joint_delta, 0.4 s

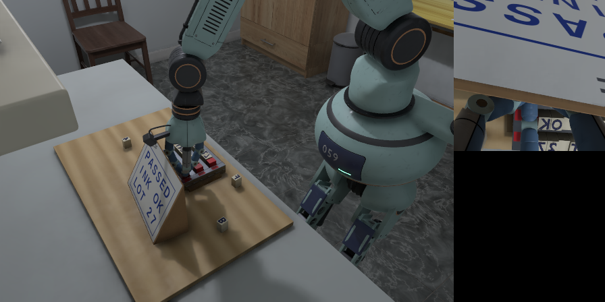R joints 19 31 113 10 23 88, 434 -149 862, 10 -1 -99, -43 -90 -4, 0, tips 0 -8 147, 7 3 146, -5 3 145. Torso joints 281. Base. Camera 723 435 1429, -45 -64 -62, -82 58 0

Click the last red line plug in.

R515451531513517470600t500447500i546527501m452530502 B500500500
